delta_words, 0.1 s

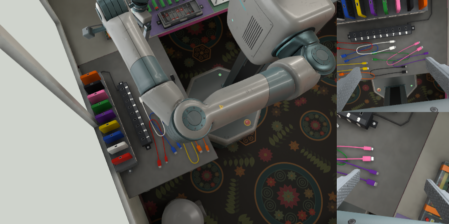R -160 1063 697, -22 96 -19, -64 1 77, 128. L -139 812 439, 0 100 0, -42 0 91, 128. Base. Camera 1226, 0 96 29, 100 0 0

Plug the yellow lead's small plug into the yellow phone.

R right 11 up 2 near 21 tipnear 1 ccw 3 tipleft 1 L right 0 tipaway 0 B500500500
